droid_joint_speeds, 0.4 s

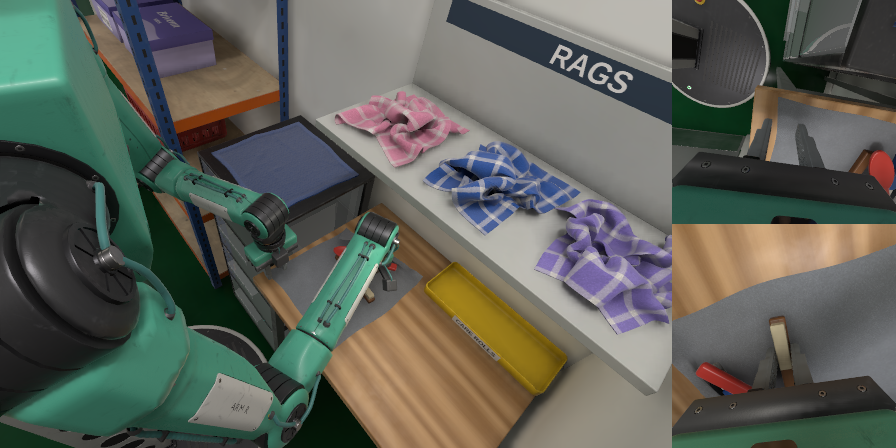R joints 18 7 -32 89 15 -101 -61, 527 -98 819, 0 0 -100, -100 -5 0, 19. L joints 12 15 -59 113 15 -104 -16, 344 20 843, 7 1 -100, 98 20 7, 33. Torso joints 791. Base. Camera 188 -430 1575, 38 54 -76, 87 -48 9

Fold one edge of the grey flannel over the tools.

[0.01, 0.00, 0.00, -0.01, 0.01, 0.00, -0.01, 0.88, 0.00, 0.00, 0.00, 0.00, 0.00, 0.00, 0.00, 0.70, 0.000, 0.000, 0.000, 0.000]
